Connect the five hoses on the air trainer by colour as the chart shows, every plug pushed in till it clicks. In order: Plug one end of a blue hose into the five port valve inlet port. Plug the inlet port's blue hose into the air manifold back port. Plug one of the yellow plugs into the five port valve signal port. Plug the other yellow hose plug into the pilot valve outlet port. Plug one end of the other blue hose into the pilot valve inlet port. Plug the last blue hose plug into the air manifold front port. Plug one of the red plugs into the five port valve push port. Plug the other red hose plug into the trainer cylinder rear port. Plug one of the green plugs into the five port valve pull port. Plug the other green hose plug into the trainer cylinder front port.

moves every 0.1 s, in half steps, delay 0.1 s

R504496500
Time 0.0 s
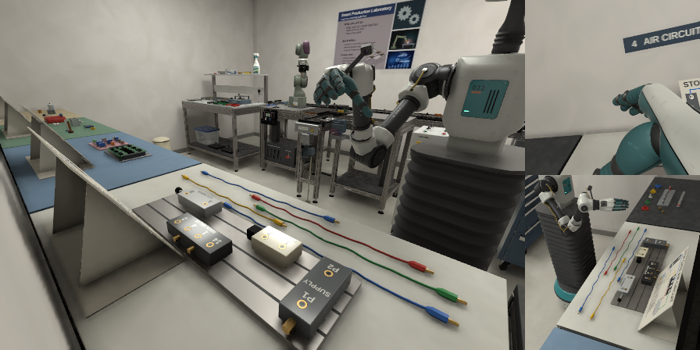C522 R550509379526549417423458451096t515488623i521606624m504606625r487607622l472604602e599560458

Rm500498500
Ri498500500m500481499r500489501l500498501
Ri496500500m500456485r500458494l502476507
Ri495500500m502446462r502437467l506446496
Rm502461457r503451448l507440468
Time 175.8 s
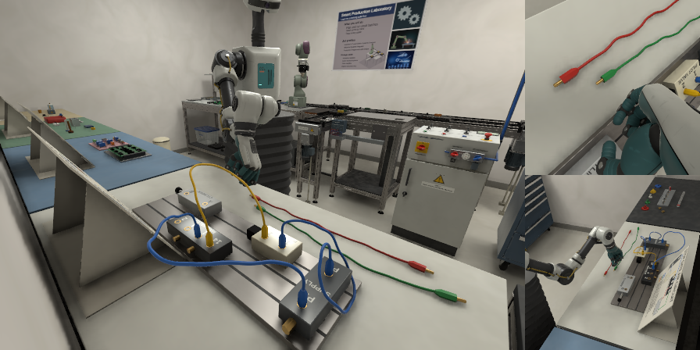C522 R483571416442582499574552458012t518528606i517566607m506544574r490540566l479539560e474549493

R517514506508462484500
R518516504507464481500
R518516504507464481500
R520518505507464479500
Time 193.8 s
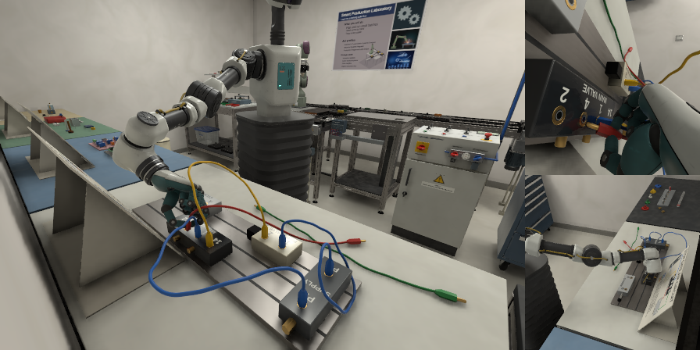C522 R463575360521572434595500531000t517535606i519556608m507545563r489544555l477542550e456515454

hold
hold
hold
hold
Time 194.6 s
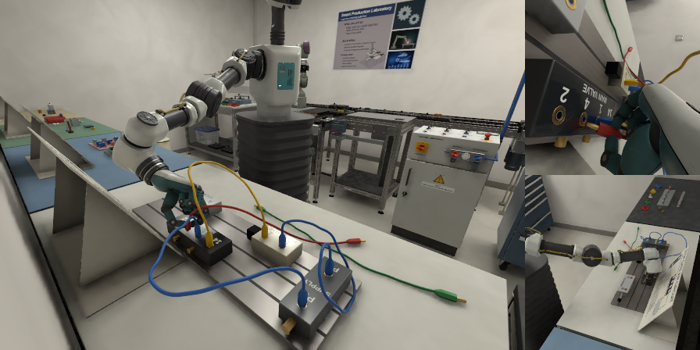C522 R463575360521572434595500531000t517535606i519556608m507545563r489544555l477542550e456515454

R500500509493502497500
R498500514486502496500
R498500519485500495500
R498500519483500494500
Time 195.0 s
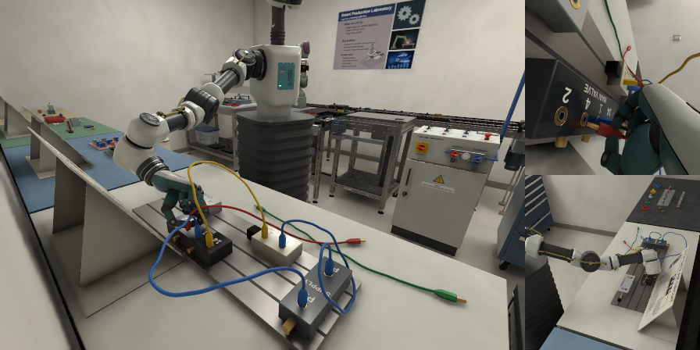C522 R463575361522567429595500530000t517536606i519556608m507545563r489544555l477542550e448524461

R498502519483500494500
R498502519483500494500
R497504516
R496504514
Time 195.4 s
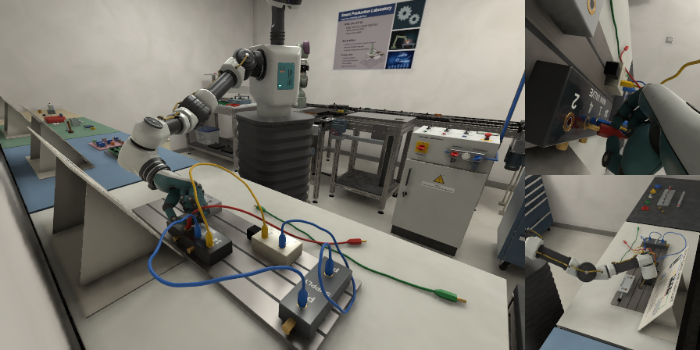C522 R462575363524558422595500530000t515536605i519556608m507545563r489544555l477542550e442528468

R499502511498500499500
R499504511
R497504512
R495504511
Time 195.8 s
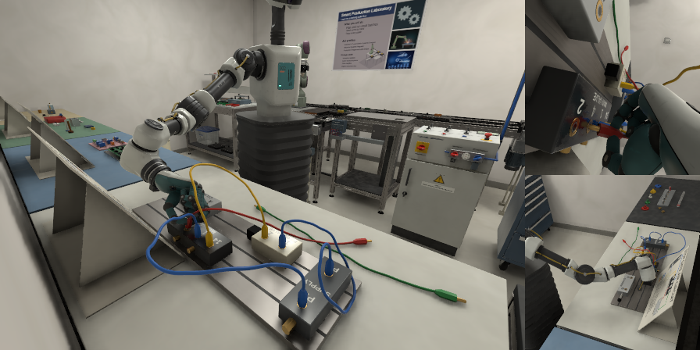C522 R462576364525557422595500530000t515536605i519556608m507545563r489544555l477542550e440528469

R497502512
R497502512
R495504511
Rt509525484
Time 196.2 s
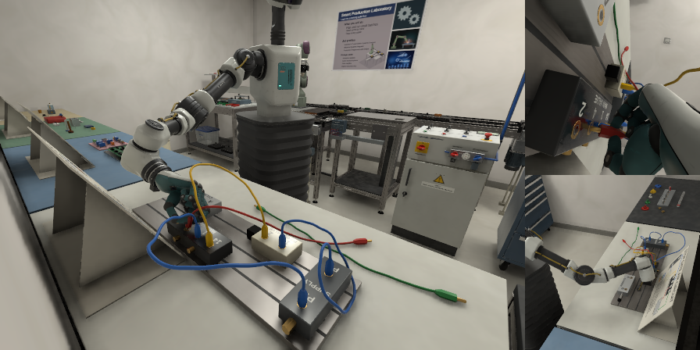C522 R462576365525557421595500530000t514537605i519556608m507545563r489544555l477542550e439529470

hold
hold
hold
hold
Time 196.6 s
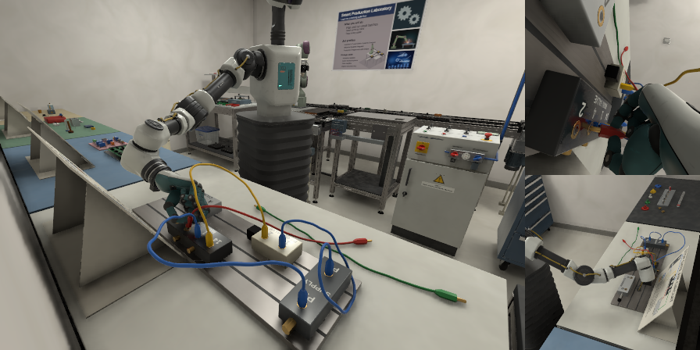C522 R462576365525557421595500530000t514536605i519556608m507545563r489544555l477542550e439528470

R498506510
hold
R499506511
hold
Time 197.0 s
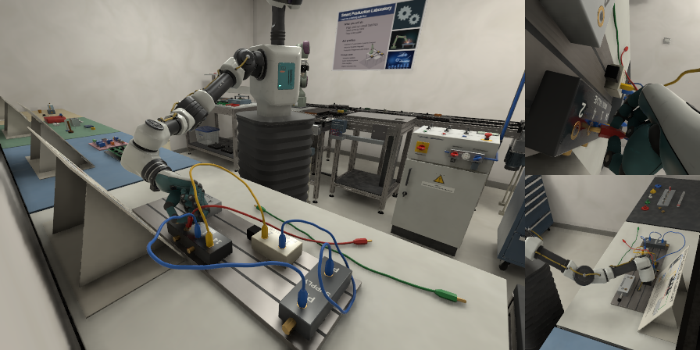C522 R462576365525557421595500530000t514536605i519556608m507545563r489544555l477542550e439529470

hold
R498504510
hold
hold
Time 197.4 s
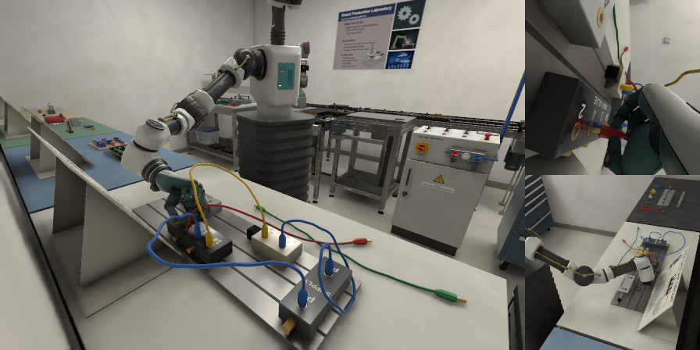C522 R462576365525557421595500530000t514536605i519556608m507545563r489544555l477542550e439529471

hold
R495504511t510523486i506478484
R491504514t510521488i505480486
R489504515t509520489i504481487
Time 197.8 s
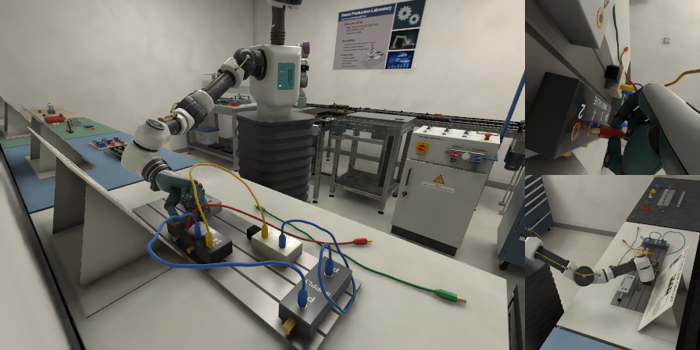C522 R462576365525557421595500530000t514536606i519556608m507545563r489544555l477542550e438529471

R486506516t509519489i504482488
R487506514
Rt508519489
R495508511t507519489i504483488
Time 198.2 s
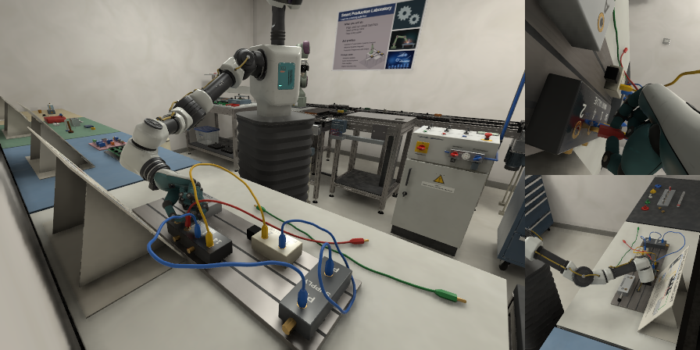C522 R460575366525556421595500530001t516535606i518556608m507545563r489544555l477542550e437528472

hold
Rt507518490i504483489
hold
hold
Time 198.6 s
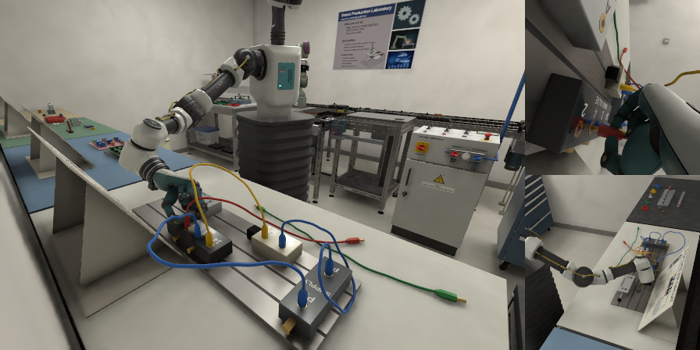C522 R460575366525556421595500530001t517535607i518556608m507545563r489544555l477542550e437528472

hold
R496508514493500490500t506521487i505481486r500499501l501500501
R498504514483502479500t504527482i506477482
R499506513487502481500t504527481i506476481
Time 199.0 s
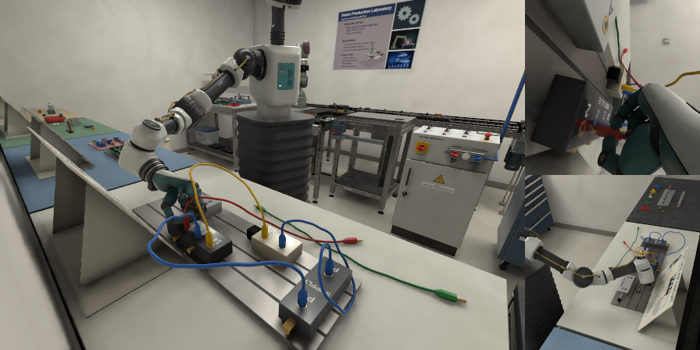C522 R459576367527553419595497530001t520534607i518556608m507545563r489543556l478542551e435528473

R502508510497500488500t505528481
Ri506475480
hold
hold
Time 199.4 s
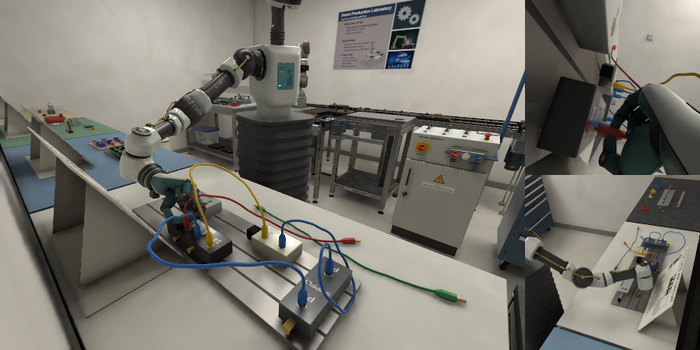C522 R459576367530547417595492530001t519534607i518556609m507545563r489543556l478542551e436528473

R503508508501500498500
R506510507503506495500
R508514506505510489500
R508520506506510487500
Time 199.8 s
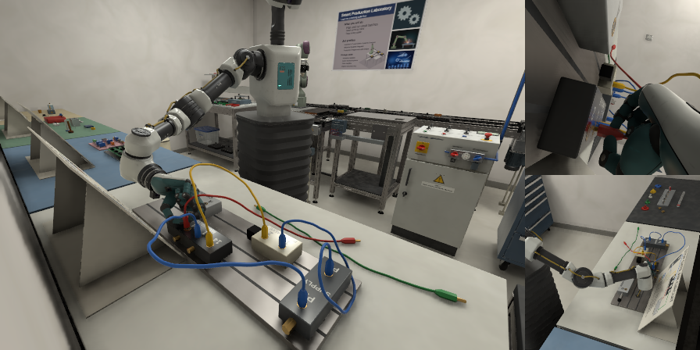C522 R459576367529547417596489527001t518535607i518556609m507545563r489543556l478542551e435529473

R506526505505510489500t504527480
R506528505505510489500
R504530506504508491500
R505522504503506493500
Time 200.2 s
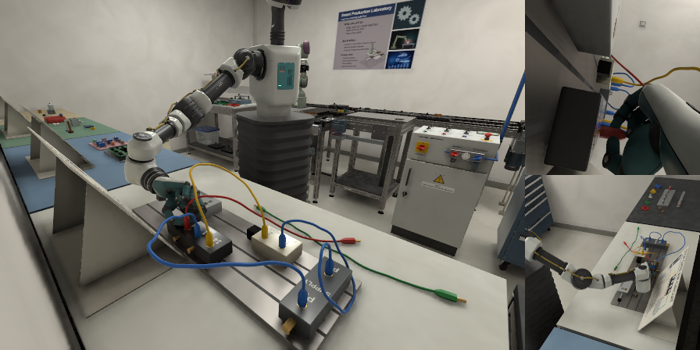C522 R459578367527547416596482520000t514535606i519556608m507545563r489543556l478542551e436530474

R504520506
hold
hold
R504510506
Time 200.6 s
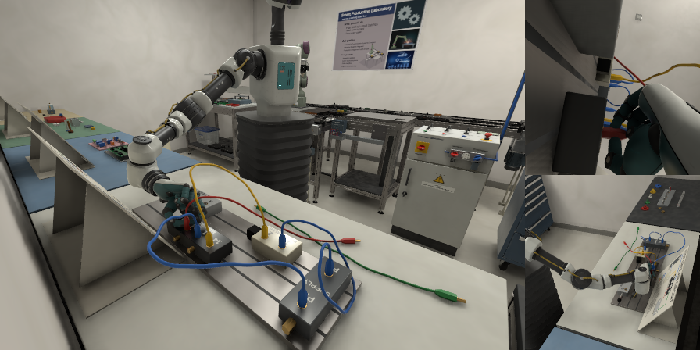C522 R459579367526546415596479518000t512536606i519556608m507545563r489543556l478542551e436530474

R502500505
R502496505
R502492505
hold
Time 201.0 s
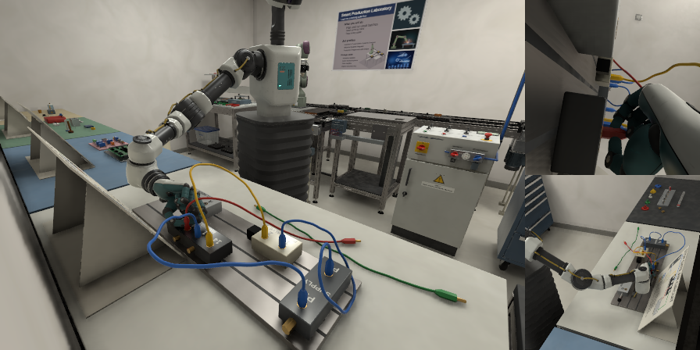C522 R460578367526547416596479518000t513536606i519556608m507545563r489543556l478542551e435530475

hold
Rt508526482
Rt507519489i504482488m500499502r500499502l501499501
R501494507t505505497i501497496m500499506r501497504l501499503
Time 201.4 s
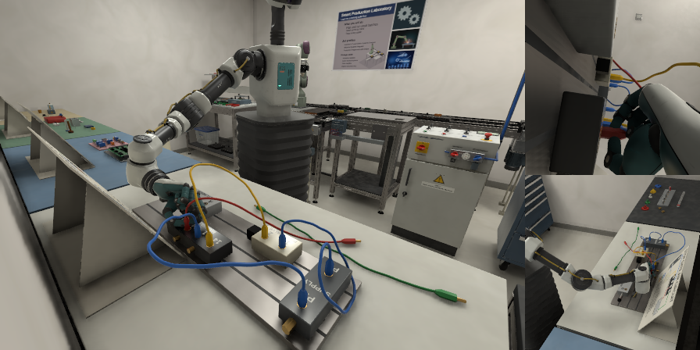C522 R459578367526547416596479518000t513536606i519556608m507545563r489543556l478542551e435530475

Rt504494501i499509500m499499510r500498508l501498504
Rt504492501i499511500m499500509r500499507
Rt503491501i498510500m500500505r500500505
Rt501496499i499504500l500500502
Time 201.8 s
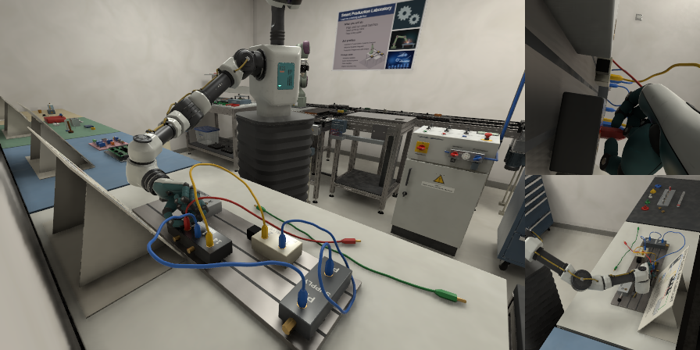C522 R459578367526547416596479518010t517529607i518565608m506544574r490540564l479540555e434530475

Rt500500499i499500500
Ri500499500l500500502
Rl500500502
R501492507i500499500
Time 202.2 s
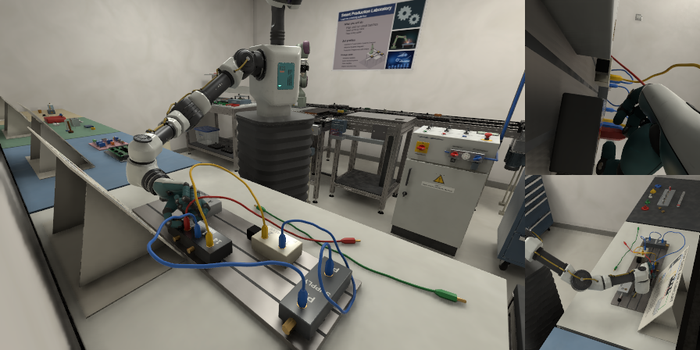C522 R459578367526547416596479518013t518527606i517567607m506544574r490540566l478540558e434530475

R493480519
R490462531l500500501
R496438529506500501500
R509420519516500499500l501499501
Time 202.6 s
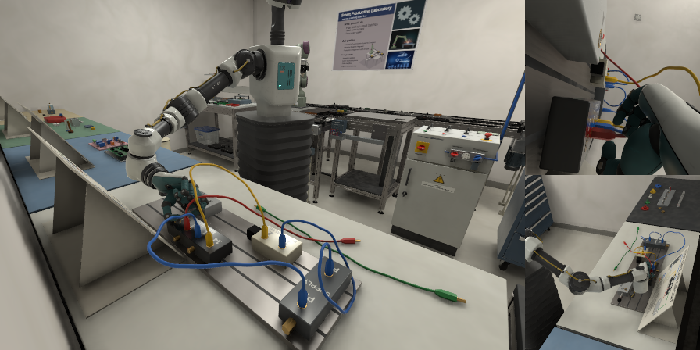C522 R458572371526548416596479518012t518528606i517566607m506543574r490540566l478540559e426525481

R521410507521502497500
R528408497521504497500
R529412494521506498500
R529408494519508498500
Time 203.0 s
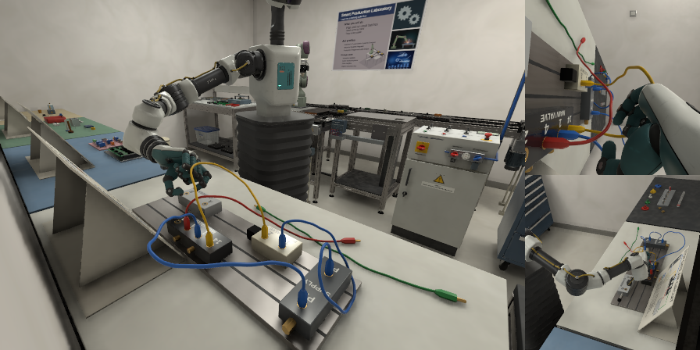C522 R462555371525560424596475512012t517528606i517566607m506543574r490540566l479539560e420515481

R528410497518510495500
R529408500518510495500
R533410504516512494500
R537416506516512494500
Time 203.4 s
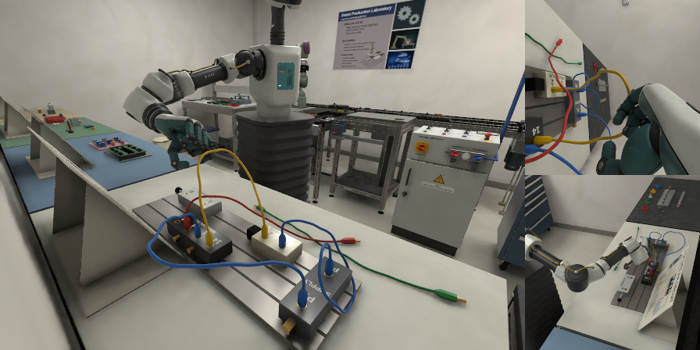C522 R468538371522568430596471502012t517528606i517566607m506543574r490540566l479539560e417507480

R540430509516512494500
R542442513517512492500
R547460517518514490500
R550476521519514487500
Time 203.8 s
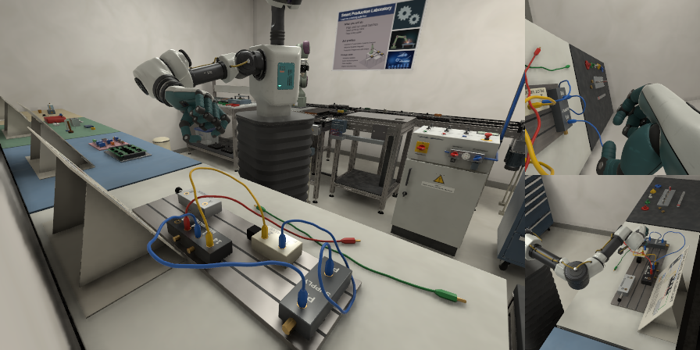C522 R475527373519575436594467490012t517528606i517566607m506543574r490540566l479539560e417504479

R555492523520516485500
R557506524521516483500
R563522527524518482500
R563536527526518481500
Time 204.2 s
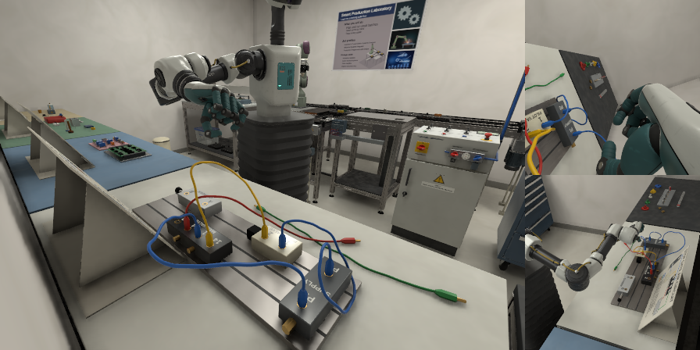C522 R486528378521581446588460475012t517528606i517566607m506543574r490540566l479539560e419511479

R566548528527520479500
R565556530525522479500
R562562533525522479500
R561566535525524479500
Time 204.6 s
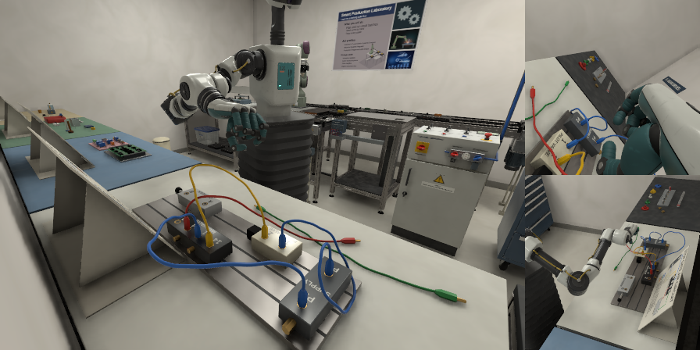C522 R499540384527587458576454455012t517528606i517566607m506543574r490540566l479539560e428530481

R559566534524524480500
R558568536524524480500
R553564533524524480500
R548560531524526482500
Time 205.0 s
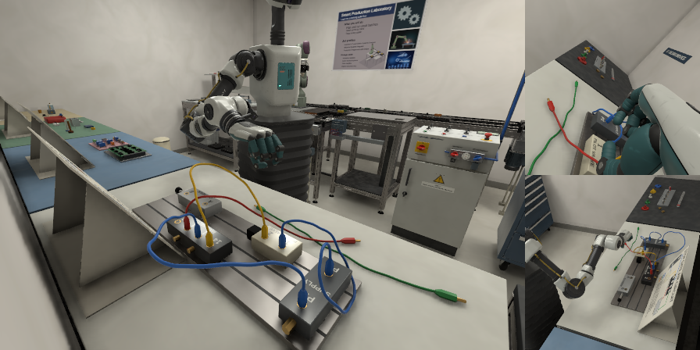C522 R510554391533589468561454435012t517528606i517566607m506543574r490540566l479539560e442547488

R544552525524528482500
R540548518523528484500
R540544509523528484500
R540544505523530484500
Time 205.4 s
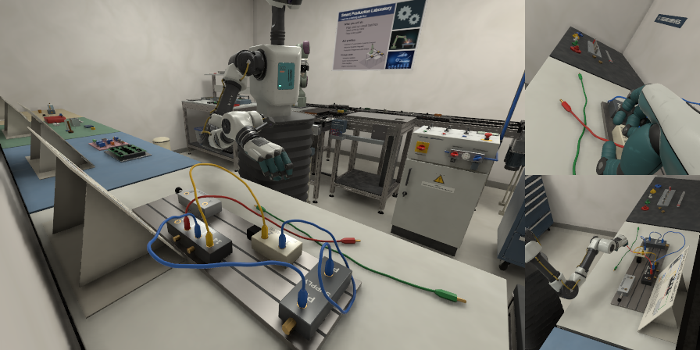C522 R519564395539589476541460418012t517528606i517566607m506543574r490540566l479539560e458559494

R541544497524530487500
R544542490523528489500
R550544477525528489500
R557544467527528490500
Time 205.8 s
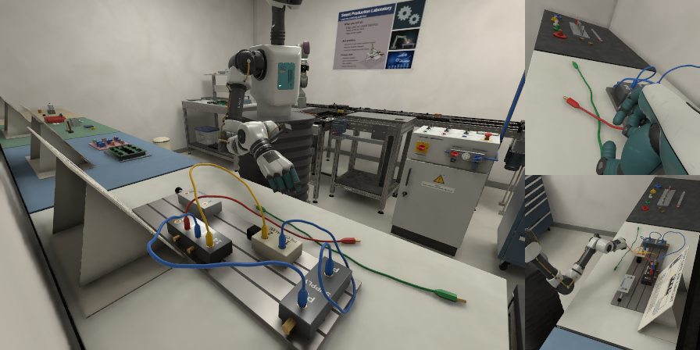C522 R527574393543589483520472406012t517528606i517566607m506543574r490540566l479539560e476563496

R566540453528526493500
R571534440528522497500
R568522430524516500500
R555510428520510505500
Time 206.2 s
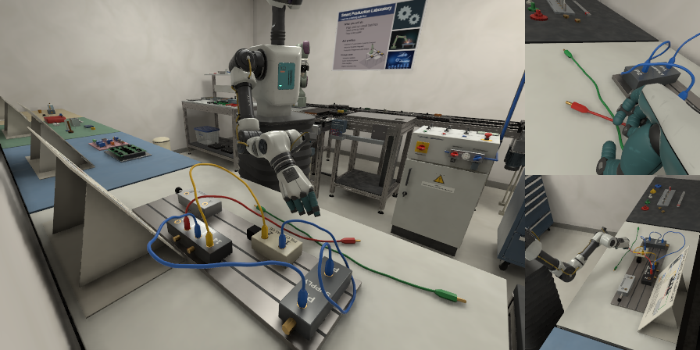C522 R541582381544589493505490401012t517528606i517566607m506543574r490540566l479539560e495557485

R537498438514506504500
R522492453509502504500
R507492475
R502492492
